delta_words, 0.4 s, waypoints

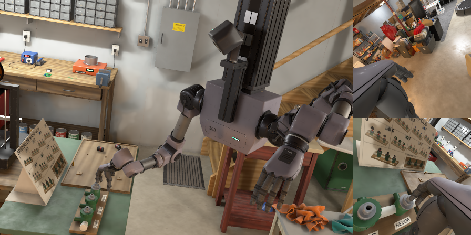R -191 1026 1645, -1 100 -1, -66 0 75, 69, tips 15 5 124, 24 89 126, 5 89 125, -11 40 66, -27 37 59. L 322 514 880, 0 100 0, 63 0 78, 96, tips 15 12 123, 26 -105 124, 5 -106 125, -16 -106 122, -40 -102 103. Base. Camera 1148, 6 36 93, 99 -16 0

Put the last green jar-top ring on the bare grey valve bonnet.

R right 86 down 20 away 140 cw 1 tipright 1 close 1t499500500i500500500m500500500r500500500l500500500 L right 0 tipaway 0 B500500500
